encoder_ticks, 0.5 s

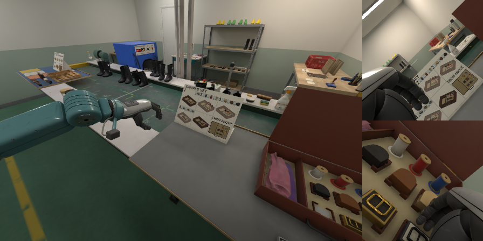R joints -38 34 59 101 53 -61 -1, 201 -666 60, 0 0 -100, 81 -59 0, 41, tips 15 19 124, 22 74 125, 4 75 125. L joints 77 55 -67 121 60 -46 29, 500 109 304, 31 -28 -91, -66 62 -42, 41, tips 15 -19 124, 21 -75 125, 4 -75 125. Torso joints 392. Base. Head 0 37. Camera 129 0 592, 80 0 -60, 0 -100 0
1618,2438,2722,3192,2651,1359,2039,41,15,19,124,22,74,125,4,75,125,2929,2669,1287,3425,2730,1524,2381,41,15,-19,124,21,-75,125,4,-75,125,392,0,0,2048,2049,2471

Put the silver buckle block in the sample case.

1597,2469,2778,3230,2677,1295,2066,41,15,19,124,21,74,125,4,75,125,2929,2669,1287,3425,2730,1524,2381,42,16,-19,124,21,-75,125,4,-75,125,392,0,0,2048,2050,2471
